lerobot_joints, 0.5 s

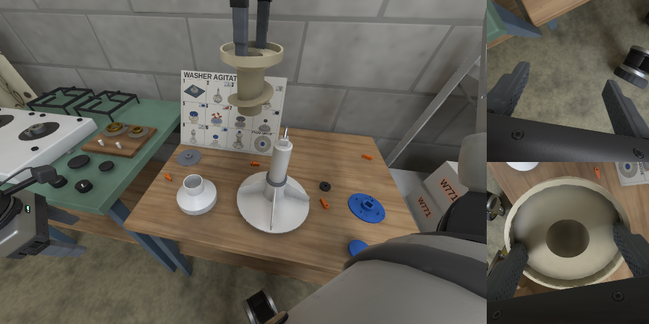R joints 139 37 -119 81 -53 100 -3, 456 -229 427, 0 0 -100, 64 -77 0, 91. L joints 74 61 -82 111 -92 74 -28, 421 216 132, 6 -25 -97, -97 -24 0, 78. Torso joints 339. Base. Camera 113 -37 515, 63 -32 -71, -45 -89 0
{"right_j1.pos": 139.2, "right_j2.pos": 36.7, "right_j3.pos": -119.4, "right_j4.pos": 80.6, "right_j5.pos": -53.4, "right_j6.pos": 99.7, "right_j7.pos": -3.2, "right_grip.pos": 83, "left_j1.pos": 73.9, "left_j2.pos": 61.0, "left_j3.pos": -81.8, "left_j4.pos": 110.5, "left_j5.pos": -92.2, "left_j6.pos": 73.9, "left_j7.pos": -28.2, "left_grip.pos": 71, "t1.pos": 339.3, "forward.pos": 0.0, "left.pos": 0.0, "turn_left.pos": 0.0}

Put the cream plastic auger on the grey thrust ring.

{"right_j1.pos": 153.7, "right_j2.pos": 49.9, "right_j3.pos": -122.9, "right_j4.pos": 98.5, "right_j5.pos": -49.7, "right_j6.pos": 104.4, "right_j7.pos": 45.5, "right_grip.pos": 86, "left_j1.pos": 73.9, "left_j2.pos": 61.0, "left_j3.pos": -81.7, "left_j4.pos": 110.5, "left_j5.pos": -92.2, "left_j6.pos": 74.0, "left_j7.pos": -28.2, "left_grip.pos": 71, "t1.pos": 339.1, "forward.pos": 0.0, "left.pos": 0.0, "turn_left.pos": 0.0}
